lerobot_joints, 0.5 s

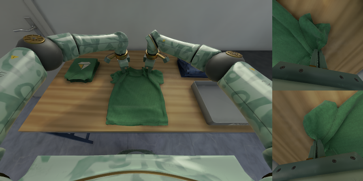R joints 90 12 -87 59 -135 99 127, 626 -92 41, 11 -3 -99, -93 34 -11, 3. L joints 99 9 -108 58 118 -86 4, 626 86 40, 11 3 -99, 93 34 12, 3. Torso joints 287. Base. Head 0 55. Camera 159 0 471, 57 0 -82, 0 -100 0
{"right_j1.pos": 89.6, "right_j2.pos": 11.7, "right_j3.pos": -87.1, "right_j4.pos": 58.8, "right_j5.pos": -135.3, "right_j6.pos": 99.4, "right_j7.pos": 127.3, "right_grip.pos": 2, "left_j1.pos": 99.4, "left_j2.pos": 9.4, "left_j3.pos": -107.9, "left_j4.pos": 57.9, "left_j5.pos": 118.2, "left_j6.pos": -85.5, "left_j7.pos": 3.9, "left_grip.pos": 3, "t1.pos": 287.1, "forward.pos": 0.0, "left.pos": 0.0, "turn_left.pos": 0.0, "pan.pos": 0.0, "tilt.pos": 55.0}

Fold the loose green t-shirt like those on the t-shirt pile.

{"right_j1.pos": 89.5, "right_j2.pos": 12.7, "right_j3.pos": -87.1, "right_j4.pos": 59.2, "right_j5.pos": -134.9, "right_j6.pos": 98.9, "right_j7.pos": 125.9, "right_grip.pos": 2, "left_j1.pos": 99.1, "left_j2.pos": 10.2, "left_j3.pos": -107.5, "left_j4.pos": 58.1, "left_j5.pos": 117.7, "left_j6.pos": -85.3, "left_j7.pos": 2.2, "left_grip.pos": 1, "t1.pos": 287.2, "forward.pos": 0.1, "left.pos": 0.0, "turn_left.pos": 0.0, "pan.pos": 0.0, "tilt.pos": 55.0}
